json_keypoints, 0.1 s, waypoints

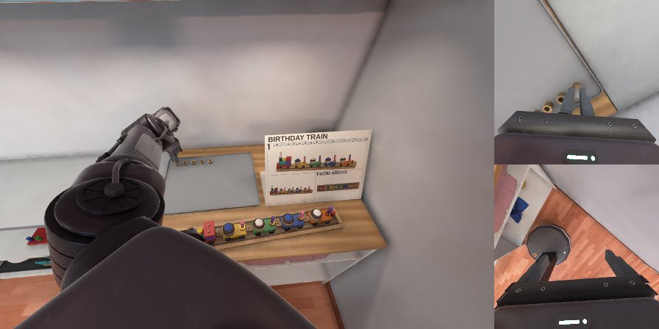R 264 -360 272, 0 0 -100, 0 -100 0, 110. L 343 747 41, 0 0 -100, -13 99 0, 11. Base. Head 42 48. Camera 112 55 720, 49 45 -74, 67 -74 0
{"right": {"points": [264.2, -359.9, 392.4, 263.7, -294.9, 272.4, 263.8, -424.9, 272.4]}, "left": {"points": [343.5, 747.1, 161.4, 341.3, 762.5, 41.4, 345.3, 731.5, 41.4]}, "base": [0.0, 0.0, 0.000], "head": [0.740, 0.838]}

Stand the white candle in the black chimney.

{"right": {"points": [263.5, -360.6, 392.2, 263.4, -295.5, 272.3, 263.4, -425.5, 272.2]}, "left": {"points": [343.5, 746.7, 161.4, 341.3, 760.1, 41.4, 345.0, 733.1, 41.5]}, "base": [0.0, -0.2, -0.001], "head": [0.729, 0.840]}
